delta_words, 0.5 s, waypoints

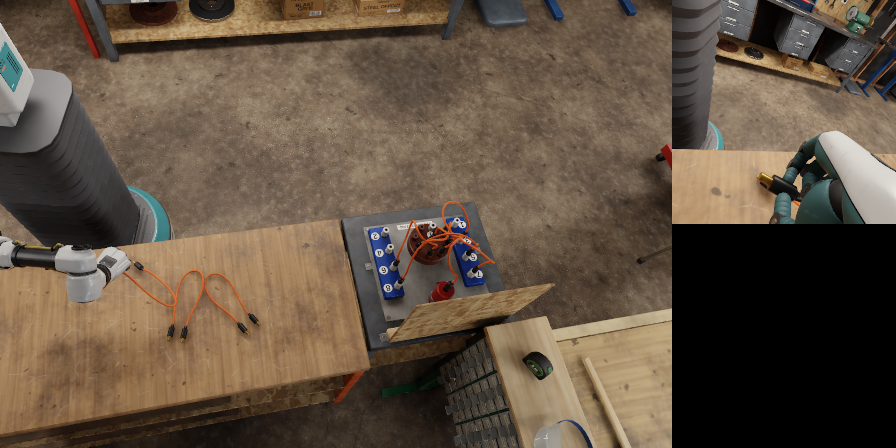R -506 1381 525, -19 98 8, 34 -1 94, 2, tips 18 36 105, 18 61 108, 7 45 62, -10 43 56, -22 42 51. Base. Camera 2387, 9 89 45, 100 -10 0

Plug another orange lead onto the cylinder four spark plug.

R right 45 down 94 away 5 cw 15 close 2t503526479i507470475m500499501r500500500l500500500 B500500500
